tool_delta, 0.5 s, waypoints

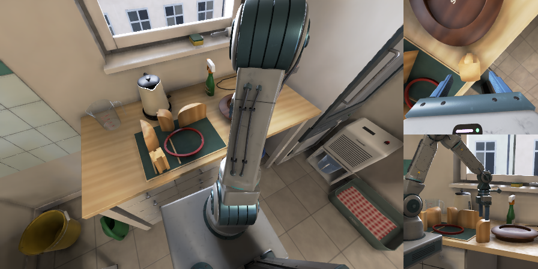R 188 547 516, 0 100 1, 93 0 -36, 86. Base. Head -22 53. Camera 696, 0 80 60, 100 0 0

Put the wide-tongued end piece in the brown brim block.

R500499568501500497489
